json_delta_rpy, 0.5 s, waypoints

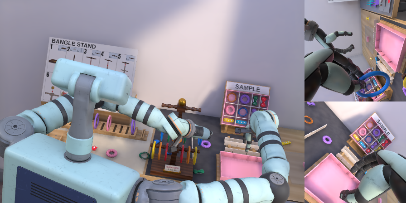R 654 -360 933, 0 0 -100, 96 28 0, 38, tips 12 14 104, 18 65 106, 3 65 105. L 598 -199 951, 76 14 -63, -26 96 -11, 4, tips 12 -30 104, 18 -46 105, 3 -47 105. Base. Camera -542 -430 1801, 79 31 -53, 41 -91 9

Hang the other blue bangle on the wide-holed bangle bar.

{"right": {"position": {"x": 0.0, "y": 0.8, "z": 0.4}, "thumb": {"thumb_x": 0.1, "thumb_y": -0.3, "thumb_z": 0.0}, "index": {"index_x": 0.0, "index_y": 0.1, "index_z": 0.0}, "middle": {"middle_x": 0.0, "middle_y": 0.1, "middle_z": 0.0}}, "left": {"position": {"x": -1.7, "y": 33.7, "z": -2.8}, "rotation": {"roll": 0.2, "pitch": -0.8, "yaw": -0.3}, "grip": 0.00, "thumb": {"thumb_x": 1.1, "thumb_y": -7.3, "thumb_z": -2.8}, "index": {"index_x": -0.6, "index_y": 5.2, "index_z": -1.8}, "middle": {"middle_x": 0.1, "middle_y": 2.2, "middle_z": -1.0}}, "base": {"forward": -0.1, "left": -0.2, "turn_left": 0.0}}
